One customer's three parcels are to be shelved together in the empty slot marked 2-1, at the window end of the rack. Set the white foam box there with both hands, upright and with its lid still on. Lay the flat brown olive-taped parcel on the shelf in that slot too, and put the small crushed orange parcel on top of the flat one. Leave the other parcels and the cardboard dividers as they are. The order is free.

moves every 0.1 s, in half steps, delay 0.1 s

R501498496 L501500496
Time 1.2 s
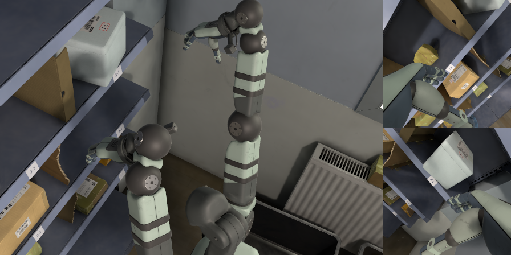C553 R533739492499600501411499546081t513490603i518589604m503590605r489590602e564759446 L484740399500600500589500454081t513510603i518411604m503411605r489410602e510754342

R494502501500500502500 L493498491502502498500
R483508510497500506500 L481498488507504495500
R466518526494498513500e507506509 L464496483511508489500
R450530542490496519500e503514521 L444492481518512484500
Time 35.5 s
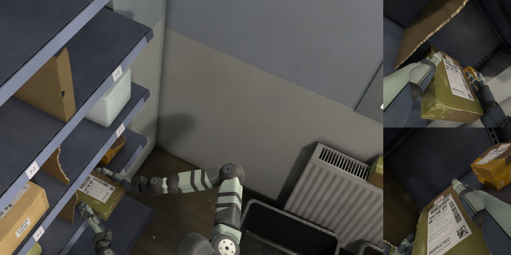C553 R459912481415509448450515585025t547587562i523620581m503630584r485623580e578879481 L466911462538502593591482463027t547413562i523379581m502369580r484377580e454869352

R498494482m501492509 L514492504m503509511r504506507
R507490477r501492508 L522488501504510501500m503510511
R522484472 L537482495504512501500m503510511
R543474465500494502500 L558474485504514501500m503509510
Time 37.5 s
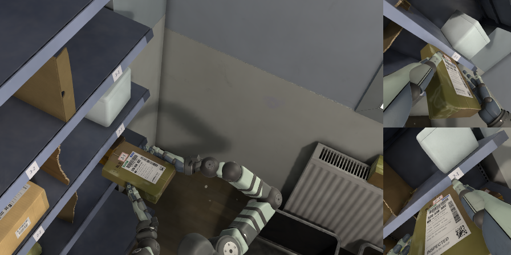C553 R504854472414508449450514586025t547587562i523620581m504629586r485621582e611888466 L508853448551500586585484449026t547413562i523379581m504370584r485380584e467833340

R465410475m501496503 L490408503504508499500r500500501
R444426479m501496502 L467426508502504498500
R428444483r502490510 L450448512502502500500r500500501
R415468489m501496502 L437472518502502502500m501516515r501503503
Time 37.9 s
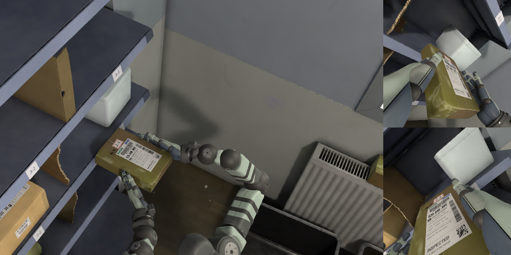C553 R497835471415508448449514585025t547587562i523620581m504630583r485623581e597875475 L503834448549500587586484452026t547413562i523379581m504370584r485378583e470827334

R408486494m501497503r502489511 L431490523502500500500r501504504
R407496498m501495505 L430498527502500500500m501516515r500501500
R411500501m501495506 L436504530502502500500m501516514r500499498
R417502506m501494506r503488512 L441506535502504500500r500499498
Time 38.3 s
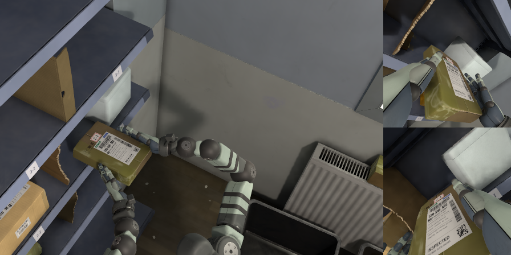C553 R479832473415508448449514585025t547587562i523620581m504630582r485623580e584867479 L485831452542501591590484459025t547413562i523379581m504371586r486380584e467829332

R424504511502496502500m501494507 L447508540502506500500r500499498
R432506512r503487512 L455508539502508500500r500499497e480534532
R443508507m500494507e455500504 L465512534502508500500r500499497e482534530
R460516499m500494507r502487512 L483518524r500499497
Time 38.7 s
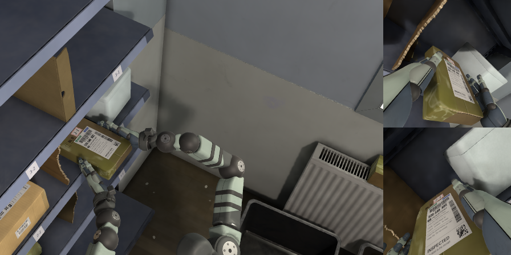C553 R464834479415509448450514585025t547587562i523620581m504629583r485623581e574864480 L469833459538502592591484463025t547413562i523379581m504371586r485380584e464834336

R477520493498494502500m500494507 L496524514502510498500r500499496
R493516493m500494507 L502520500m501515514
R502512496500494500500m500494508 L500514488r500499496
R508504503500494500500m500494507 L491508477m502514512r500499499
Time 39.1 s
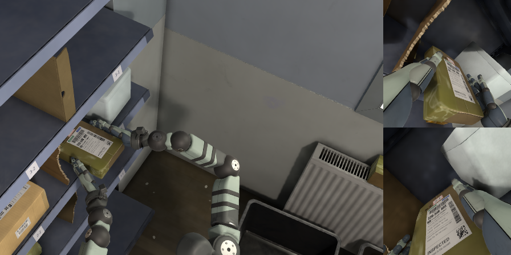C553 R458839482415508448449514585024t547587562i523620581m504628586r485621583e571866481 L464838461538502593591483463025t547413562i523379581m503372587r485379582e462837338

R511498511 L484502470502508498500m502513510
R512496514r502491507 L485498472m503508506r500499501
R511496511m500505495r502496503 L488498480m501499500r500501502
Rm500507493r500503498 L493500489m499490492
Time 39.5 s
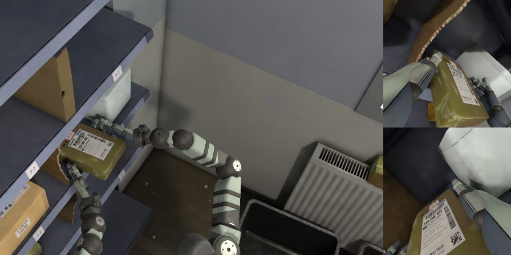C553 R460840485416509446448514584021t547587562i523620581m504622593r487611592e573867481 L461839456541501591590483460017t547413562i523379581m505387600r485378580e458839332

Rr498510491 L499500494m498488489r500501501
Rr498511490 L501500496500500500500m499490491
Lm499493493
Rr499504496 Lm500496495
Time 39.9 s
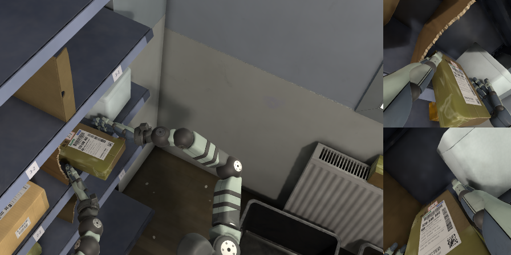C553 R461840486416508446447515584025t547587562i523620581m504629586r486618586e573867481 L460839455541501591590483459023t547413562i523379581m504376590r485379582e458839331

Lm500498497
hold
hold
hold
L498498498
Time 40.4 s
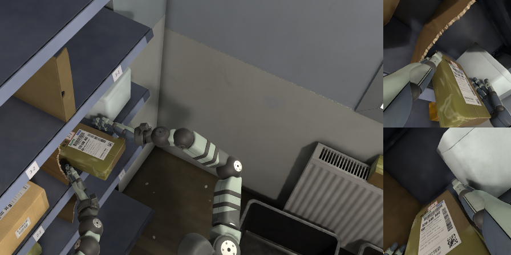C553 R461840486416508446447515584025t547587562i523620581m504629586r485621582e573867481 L460839455541501591590483459025t547413562i523379581m504372586r485379582e458839331

hold
Lr500499499
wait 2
R511498493 L507498489r500499499
R526496489500502500500 L518496482
R549492482498504500500 L532494472500502500500
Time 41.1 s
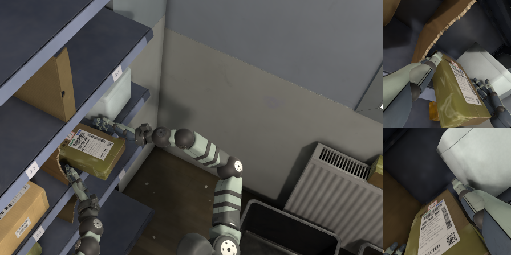C553 R462840485416508446447515584025t547587562i523620581m504629586r485621582e574867481 L461839454541501591590482460025t547413562i523379581m504372586r485378582e458839331

R570492475498504500500 L541494463
R586496475500506500500 L548496458500502500500r500501501
R593504480500506500500 L546502455502504500500
R588522491500508500500 L542516455
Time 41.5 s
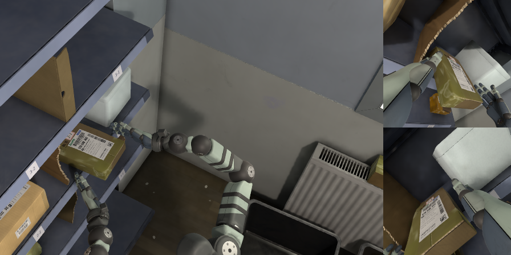C553 R478839481414508450451515586025t547587562i523620581m504629586r485621582e585870479 L470838446543501590589483458025t547413562i523379581m504372586r485378582e458836325

R574542503500508498500 L534526456500504500500
R558562521500506498500 L527536465500506500500
R546578536500506500500 L519546474e479526489
R535584545500506500500 L512556487500504500500
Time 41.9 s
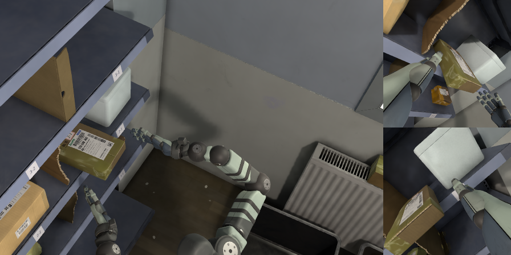C553 R493850484411508455456515589025t547587562i523620581m504629586r485621582e600879474 L477845438545500589588483455025t547413562i523379581m504371586r485379582e457837318

R528586550500506500500e551526464 L506562497
R523586555500506500500 L504566501500504500500
R521584557500506500500 L504566501
R519582559500506500500 L502566502502502500500
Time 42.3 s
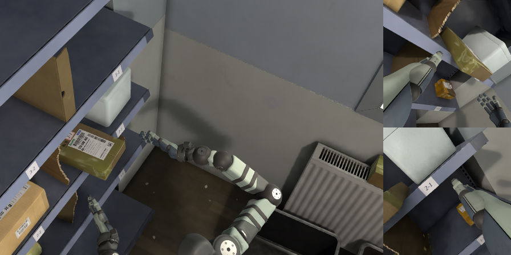C553 R499869496409508459461516591025t547587562i523620581m504629586r485621582e612886466 L478859437548500588587483453025t547413562i523379581m504371586r485379582e452845319

R515582560500506500500 L503564504
R504580563500506500500 L503564508500502500500
R495574568500506500500 L500562512
R485570573500506500500 L498560518
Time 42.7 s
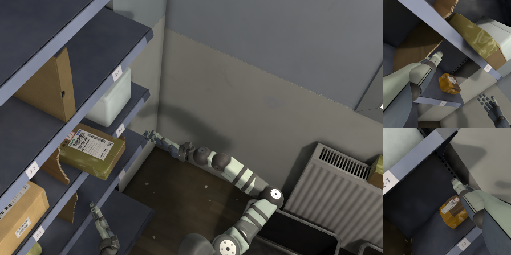C553 R501887511408508463464516592025t547587562i523620581m504629586r485621582e614888464 L478873439548500587586483452025t547413562i523379581m504371586r485379582e448854323

R477568574 L499562522
R465562570500504500500 L499560524
R454554563 L499558522
R437546555 L497558522e496554530
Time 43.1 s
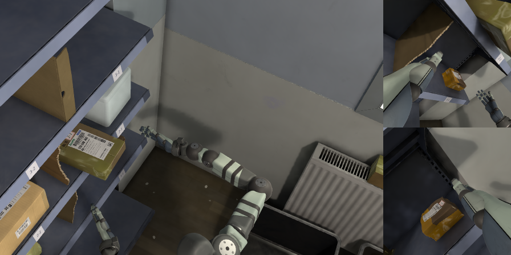C553 R495902527407508465467516593025t547587562i523620581m504629586r485621582e603885472 L478887445548500587586483452025t547413562i523379581m504371586r485379582e446864329

R424540547500502498500 L497556524
R416532540498502498500 L493550527
R419524532 L488540531
R430514515500498500500 L482530534
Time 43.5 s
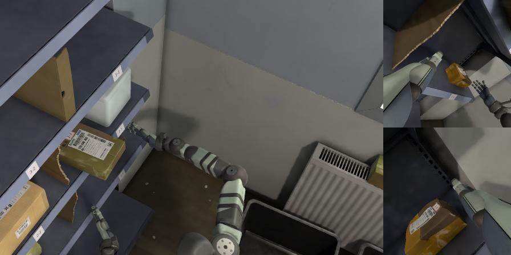C553 R478911537407509465467517593025t547587562i523620581m504629586r485621582e581881481 L476898451548499587586483452025t547413562i523379581m504371586r485379582e446874336

R442506497500494500500 L479522536498500498500
R459500475500490500500 L477520537
R473498456500490500500 L477518537
R482498447500490500500 L477518537498498498500
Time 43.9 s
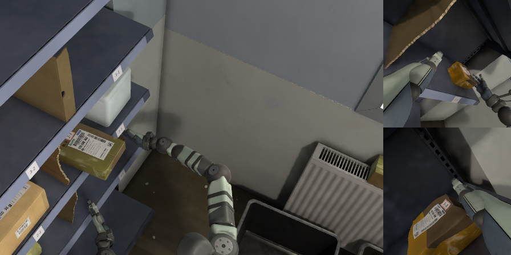C553 R466913535409509460462517591025t547587562i523620581m504629586r485621582e566883482 L472904460549500587586481452025t547413562i523379581m504371586r485379582e448879342

R487496446502490500500 L475518537
R487496442500490500500e516500500 L475520537
R487496442500492500500 L475520535
R489498440500492500500 L482514528498498498500
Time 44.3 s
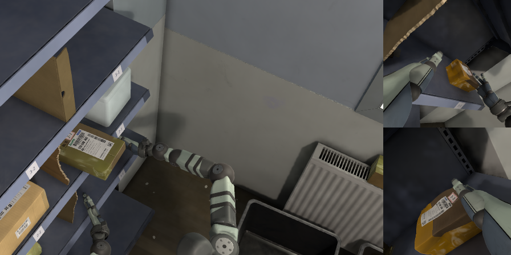C553 R463913523412509454456517588025t547587562i523620581m504629586r485622581e569882482 L466909469548500588586480453025t547413562i523379581m504371586r485379582e451882349

R489498442500494500500 L488510519
R489496442500494500500 L493504509
R489496442 L498500504
R490496450500496500500
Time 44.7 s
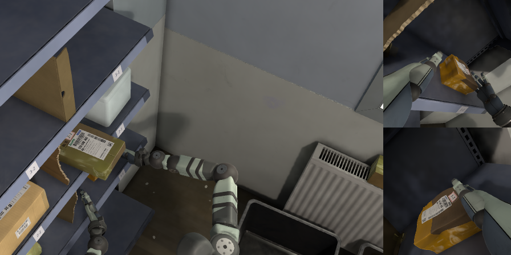C553 R460913511414509450452517586025t547587562i523620581m504629586r485622581e572881482 L463911473547500588586479454025t547413562i523379581m504371586r485379582e454885353

R495492463r500499502
R500484482
R504478497r500498502
R506476503r500499501
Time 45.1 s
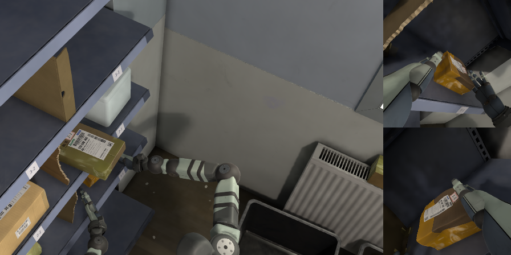C553 R459911505415509449451517585025t547587562i523620581m504629586r485622582e574880482 L463911473547500588586479454025t547413562i523379581m504371586r485379582e454885353

R505482505r500500499
R504488502
hold
hold
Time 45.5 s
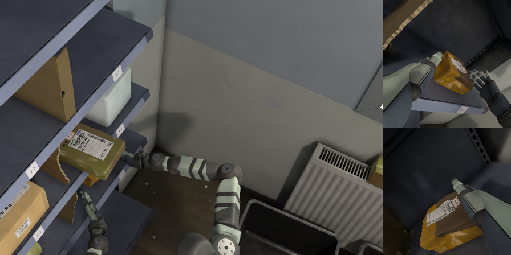C553 R460908506415509449451517585025t547587562i523620581m504629586r485621582e576879482 L464911473547500588586479454025t547413562i523379581m504371586r485379582e454885353

hold
hold
R500498498
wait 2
R500496498500504500500 L493500505500502500500
R498496498500508500500 L486500518
R498494500500512500500 L475502535498504502500
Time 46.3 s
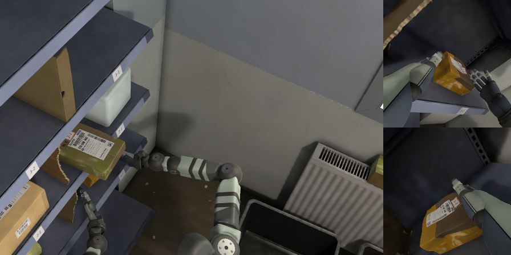C553 R460908506414509451452517586025t547587562i523620581m504629586r485621582e576879482 L462911474548500588586479453025t547413562i523379581m504371586r485379582e454885354

R500492500502514500500 L466504548498504504500
R500492498502514500500 L465502550
R497494494500510500500 L474502547498500502500
R493496489500506500500 L489500537498498500500
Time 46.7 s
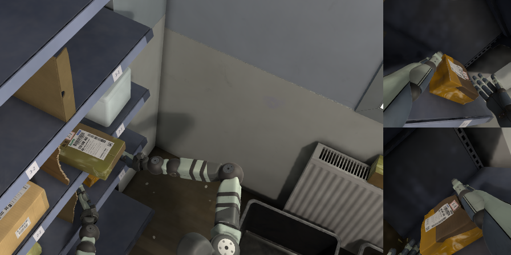C553 R459907507409509459461516591025t547587562i523620581m504629586r485621582e577879482 L456912485550502587585480451025t547413562i523379581m504371586r485379582e461888362

R492496487 L503498527500496500500
R490496483 L512498520
R488498480 L516496516
R488498480 L517496512
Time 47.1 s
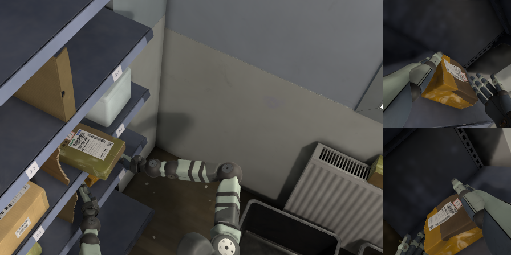C553 R457907504408509461463516591025t547587562i523620581m504629586r485621582e576879482 L456912492549503587586479453025t547413562i523379581m504371586r485379582e469891370

R490498483 L517498510
R492498485 L515498508m500501501
R494498487r500499502 L515496506i499502502m500501502
Li499503504m500501502
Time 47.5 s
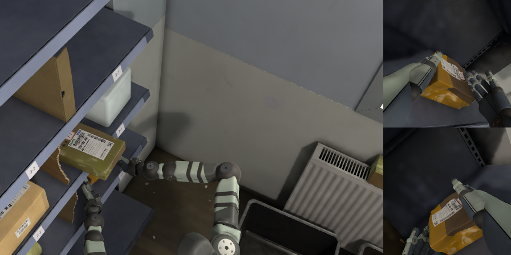C553 R455907502408510462464516592025t547587562i523620581m504629586r485625577e574878482 L458912494547503588586480454027t547413562i523377578m504369583r485378582e473891373

Rr499497505
Rr499496506 Lm500503504
Rr499493509 L512498500i499505506
Rr500492510 Li499506507
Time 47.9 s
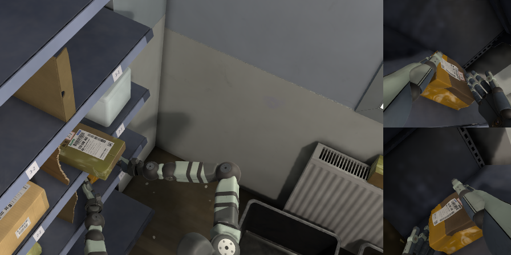C553 R455907502408510462464516592025t547587562i523620581m504629586r485626576e574878482 L458912495547503588587480455028t547413562i523376577m504368582r485377581e474891373

Rr500491510 Li499507507m500504505r500502502
Li499507507
R495494489r500491510 L514494500i499507507m500504505
R496490487r499492509 L514490498i500505506
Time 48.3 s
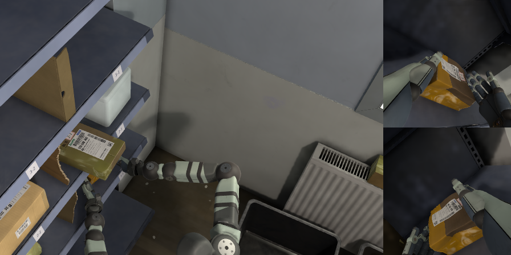C553 R455907502408510463464516592025t547587562i523620581m504629586r485625578e574878482 L458912495546503589587480455027t547413562i522378579m503369584r485379582e474892373

R498478484r500491510 L519478496i500506507m500504504r500501501
R500468482 L521468495m501504504
R500466482r501490511 L519466494
R498472484r502490511 L519474496i500506507m501506506r500501502
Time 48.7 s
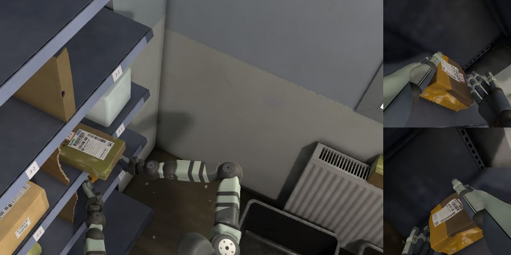C553 R456903501408511463465516592025t547587562i523620581m504629586r484625577e576878482 L459908494546503589587479455026t547413562i522379580m503370584r485379582e471888372

R498482488r502489512 L516484500i500507507
R496492487 Li500507508r500500501
Rr502488513 Lm501506506
Rr503488513
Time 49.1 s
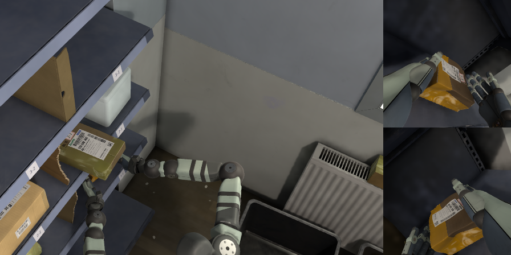C553 R456901501408511463465516592025t547587562i523620581m504629586r484625577e577877481 L459906494546504589587479456025t547413562i522379581m503371585r485379583e470886371

Rr503487514 Lm502506506r500500499
R496492485r503486514 L516494498i501505506m502506506
R504488480r503485515 L525490493
R517484474r503485515 L538486489m501506507
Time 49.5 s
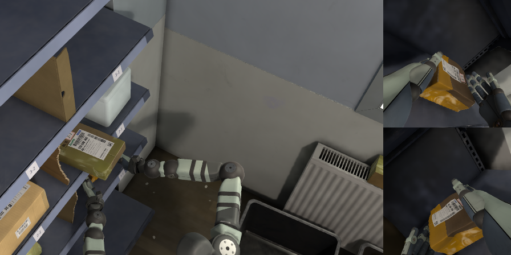C553 R457901501408511463465516592025t547587562i523620581m504629586r485625578e577877481 L459906493546504589587479456025t547413562i523379582m504372586r485380584e469886371

R535476462499490504500r503483516 L557478479i500506506r500498497
R550470454r502484515 L572470469i500505505m501506506
R559464447498490502500r502484516 L583466462502508498500i500506506m501505505
R563462445498488502500r502484516 L586464460i500505505r499498496e480480479
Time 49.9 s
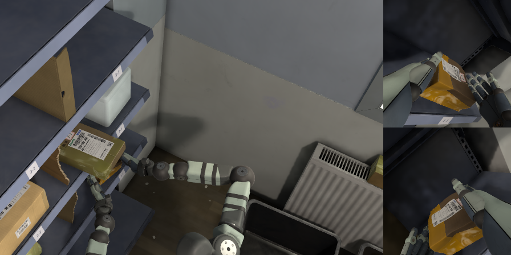C553 R466896496408511462464516592025t547587562i523620581m504629586r486624579e587879479 L469902487545504589588480456025t547413562i523380582m504372586r486380584e464880366

R563462445r502483516 L585462462i500505504r499498496
R563460445498488502500r501482517 L585460462502508498500r499498495
R561452445498486502500r501483516e557522467 L585452462i499506506m501505506
R559448445500484502500r501482516e546522468 L583448464502506498500i499507506r500499496
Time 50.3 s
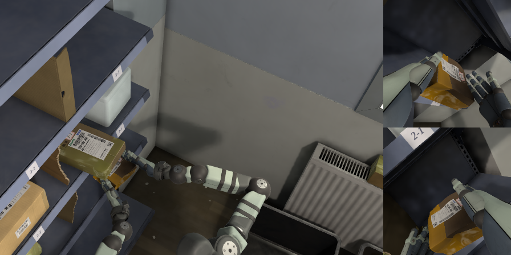C553 R482889487409511460462517591025t547587562i523620581m504629586r486623581e603887472 L484894478544503590588479457026t547413562i523379580m504370585r485378582e459874361

R557446447500484502500r501483515e536524470 L581442464i499507507r500499500
R557442447498486504500e530522472 L579442466502506500500i500507507m501508508
R557442447498486502500 L579440466i500507508r500501502
R555438448498484502500r501482515 L579438466502506498500r500502502
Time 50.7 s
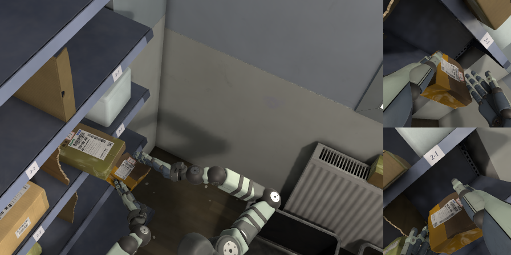C553 R496877479411510456457516589025t547587562i523620581m504629586r485623580e612892465 L498883470542502591589480459027t547413562i522378579m504369583r485377580e459869360

R551434450498484502500 L575432467502506498500m501508509
R544428451500484502500r502481516 L568428472502506498500i500508508m501508509e523496523
R538420456500486502500r502480517 L560420475500506498500i500508509r500501501
R529414459498486500500 L553412476500504498500m501509510
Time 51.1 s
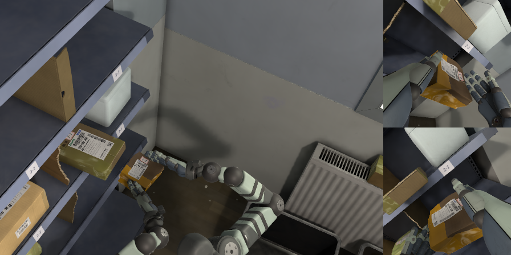C553 R508863472413510451453516587025t547587562i523620581m504629586r485623579e615894461 L510868462540501592590480461027t547413562i523378579m504369584r485378581e463867364

R521410462r502479518 L545406479m501510510e539430511
R512406465 L534402484502506500500i500509510r500501502e532396484
R502400470r502478518 L524400487e527390465
R493398473r503478519 L515398490m501510510e524400453
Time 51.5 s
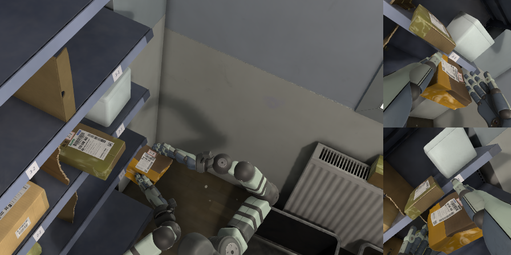C553 R513843468414511450452517586025t547587562i523620581m504629586r485623580e609886468 L516849458537502593591480464026t547413562i523379581m504370584r485378581e473853367

R491398475r503477519 L511398491502510498500i499508509m501510510e525412447
R489400474 L509398491i499508508r501503503e522436456
R481402475499490504500r503477519e448422510 L503404492i499509509
R471410474r503477519e464424497 L491414495502508498500i499511510r500502502
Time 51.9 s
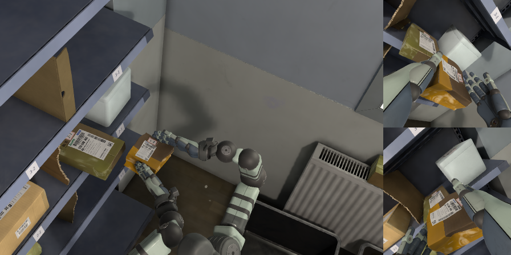C553 R512823465415511449451517586025t547587562i523620581m504629586r485623580e595870475 L515827456537502593591479464025t547413562i523380583m504371585r485379583e479833357

R453424472r503476519e469432492 L472430496502506498500i499507506r500500499
R433440473 L456446496502506500500i499505504r500499499
R418458478r504475520 L441466505500506500500r500499498
R411474485 L434480514500506500500i499504503m500507507r500499499
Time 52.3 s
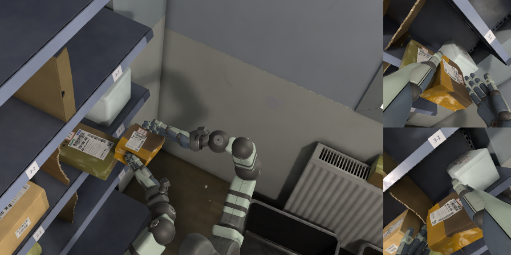C553 R502809463415511449451516585025t547587562i523620581m504629586r484623580e587854474 L505814454534502594592480467023t547413562i523382585m504373587r486379583e480828351

R410490497r504475520 L432496524500506500500i498504503m500506506
R409498503498490504500r504474520 L432504530500504500500i498504502
R411502505 L433510532
R413504505r504475518 L433510532502506500500i499505503
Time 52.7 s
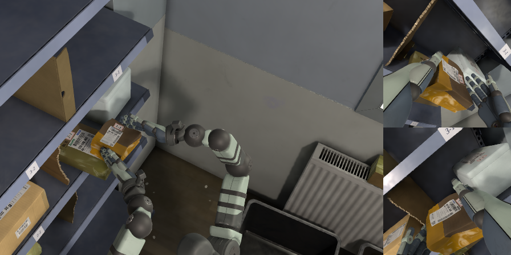C553 R483808466415511448450517585025t547587562i523620581m504629586r485621582e578849474 L487813458530504595594479472025t547413562i522379581m503371585r486378582e475830349

R416504508 L437508532502506500500i499506504m501508508
R422504510498490504500 L443508533502506500500i500504503
R430506511 L451510536i500506506e491528525
R436508510r501479515 L457510537502508500500i500507508m501509510r499501501e495528528
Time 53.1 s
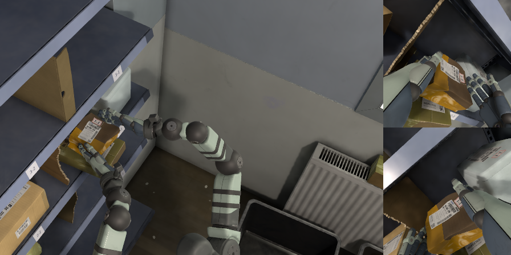C553 R467810472416511447449517584025t547587562i523620581m504629586r487619585e569846474 L470815464527504596594479475026t547413562i522379578m503370584r485378581e472834350

R449512504r501480514 L470514530
R462516497r501481514 L485518520m502510511
R479518489r500481514 L500522512i501508509m502509510
R492520487r500482514 L508522503m502509509
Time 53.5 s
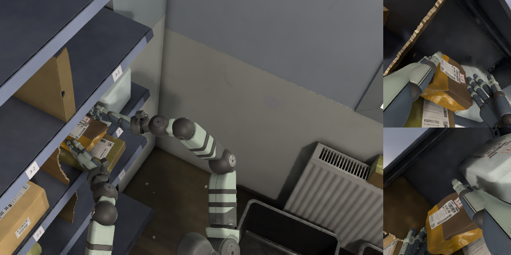C553 R458814477416511447449517585025t547587562i523620581m504629586r487619585e564847474 L461819469526504596595479475026t547413562i522379579m503370584r485378581e471838354

R501516494r500482514 L507518493i501508509r500501501
R505510505 L500512482i501505506
R510502513r501485511 L491506473i500505506m501509508
R512498518r501490507 L486502468i500504505m501507506r500499500
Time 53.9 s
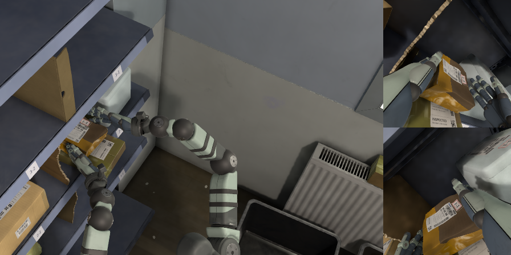C553 R459817479417510446448516584025t547587562i523620581m504629586r486611592e565850476 L460823466528503596594479473022t547413562i523382584m504374589r485379582e466841351

R512496518r501498501 L488498470m501506505
R508498513r500509494 L493496479i500497497m500498498
R505498505r499514489 L497498490i500496495m499492493r500500499
R504498501r499515487 Li500495495m499491492r501500500
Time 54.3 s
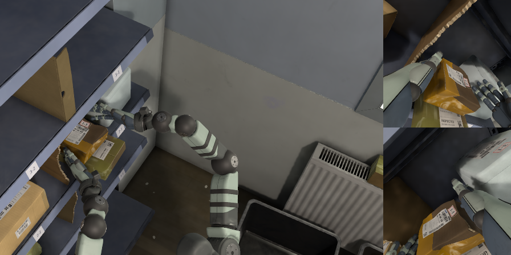C553 R461817482417509444446517583025t547587562i523620581m504629586r486609594e566850476 L458823461530503595593479471019t547413562i523384586m505379593r485378582e462842346

R502498498 Li500497496
Lr501500500
Rr500502498
Rr500501499 Lm500500499
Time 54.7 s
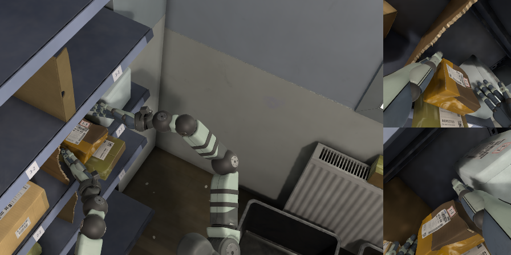C553 R461817483418509444446517583025t547587562i523620581m504629586r485621583e567850476 L458823461530503595593479471025t547413562i523380582m504371586r486379584e462842346

R502498496 L503498494r499500500
R515500490502500500500 L507498489
R533504482502500502500e521518507 L513496479
R556506473501498504500e537534511 L524496469500502500500r500500499
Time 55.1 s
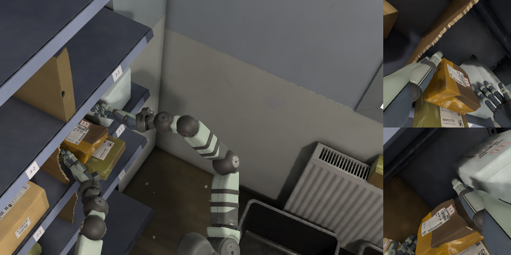C553 R463817482417509444446516583025t547587562i523620581m504629586r485622582e568851476 L458823460530503595593479471025t547413562i523380581m504372586r485380584e461842345

R575512463501496504500 L536496458
R586518456503496504500 L539496450500504500500
R587522449503496506500 L541496447r500497496
R576528437503494508500 L539500446500504502500e486504470
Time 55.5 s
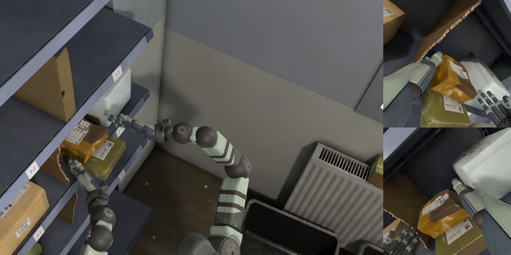C553 R480821474418507443444513582025t547587562i523620581m504629586r485622582e579859478 L466822451532503595593479469025t547413562i523380581m504371585r485382587e459841339

R565536430505492509500 L539502446502506502500
R554542426505492509500 L535506446502506500500
R542546425503492506500 L535506444502506502500
R521550426503494506500 L537506444502506502500
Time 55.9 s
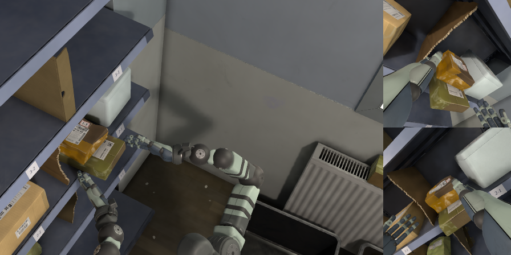C553 R493829459420503440440506580025t547587562i523620581m504629586r485622582e593871476 L474823440536502593592481465025t547413562i523380581m504371585r485381585e456841331

R502550434503496506500 L535506446502504502500
R484546450503498504500 L530506453502504502500
R470538466 L525506465502504500500
R461524487 L515502478r500501500
